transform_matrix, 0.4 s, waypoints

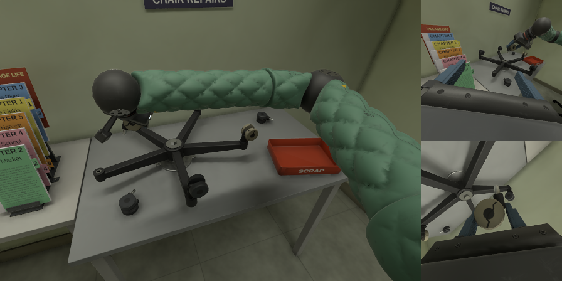R 698 98 277, 69 5 -72, 27 90 33, 57. L 457 488 335, 78 -63 -7, -63 -77 -12, 110. Base. Head -12 37. Camera 143 -13 600, 78 -17 -61, -21 -98 0
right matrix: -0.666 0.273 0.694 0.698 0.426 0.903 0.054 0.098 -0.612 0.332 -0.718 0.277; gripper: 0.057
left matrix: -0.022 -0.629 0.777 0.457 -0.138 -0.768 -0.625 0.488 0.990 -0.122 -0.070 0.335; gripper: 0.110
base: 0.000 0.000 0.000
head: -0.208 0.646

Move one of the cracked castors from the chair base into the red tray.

right matrix: -0.543 0.591 0.596 0.701 0.770 0.634 0.074 -0.045 -0.334 0.500 -0.799 0.302; gripper: 0.047
left matrix: -0.022 -0.629 0.777 0.457 -0.139 -0.768 -0.625 0.488 0.990 -0.122 -0.070 0.334
